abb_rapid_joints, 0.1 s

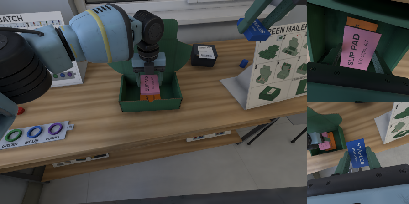R joints 155 50 -87 109 99 -98 58, 508 -245 1088, 38 0 -93, 1 -100 1, 39. L joints 128 2 -97 60 98 -87 58, 599 -13 846, 0 0 -100, 0 -100 0, 73. Torso joints 311. Base. Camera 218 -6 1204, 62 -4 -79, -6 -100 0
T_ROB_R: MoveAbsJ [155.1,50.4,-87.1,108.6,99.1,-97.8,58.3], vmax, fine, tool0;
T_ROB_R: g_MoveTo 38.7;
T_ROB_L: MoveAbsJ [127.9,1.8,-96.7,60.3,97.6,-86.7,58.3], vmax, fine, tool0;
T_ROB_L: g_MoveTo 72.9;
Set_torso [310.7];
Set_base [0.0,0.0,0.0];

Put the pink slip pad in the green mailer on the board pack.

T_ROB_R: MoveAbsJ [155.1,50.5,-87.1,108.7,99.1,-97.8,58.3], vmax, fine, tool0;
T_ROB_R: g_MoveTo 27.1;
T_ROB_L: MoveAbsJ [124.4,1.5,-97.5,60.0,95.0,-83.9,58.4], vmax, fine, tool0;
T_ROB_L: g_MoveTo 61.0;
Set_base [-0.1,0.2,0.0];
